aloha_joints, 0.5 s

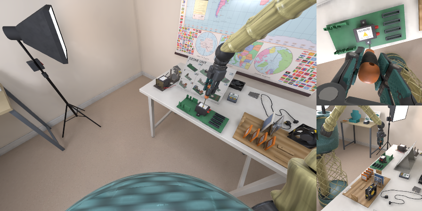R joints 149 18 -2 108 -20 -42 80, 701 -355 271, 0 2 -100, -97 -25 -1, 31. Torso joints 801. Camera 131 -4 731, 70 -4 -72, -5 -100 0
[2.607, 0.308, -0.029, 1.881, -0.350, -0.730, 1.394, 0.28, 0.801]

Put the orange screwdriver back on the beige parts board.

[2.686, 0.513, 0.041, 1.855, -0.604, -0.890, 0.844, 0.19, 0.800]
